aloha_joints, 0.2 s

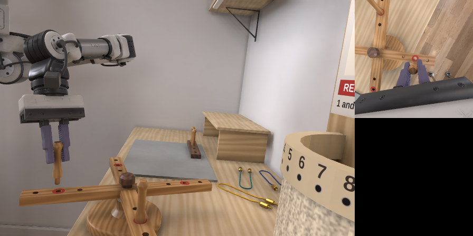R joints 19 105 90 121 96 72 -63, 322 -487 150, 6 -35 -93, -99 -16 -1, 17. Torso joints 626. Base. Camera 247 -1033 331, 53 83 -16, 85 -52 9
[0.340, 1.834, 1.573, 2.108, 1.674, 1.262, -1.099, 0.16, 0.626, 0.000, 0.000, 0.000]

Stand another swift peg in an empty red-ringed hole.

[0.345, 1.832, 1.576, 2.102, 1.676, 1.261, -1.098, 0.00, 0.626, 0.000, 0.000, 0.000]
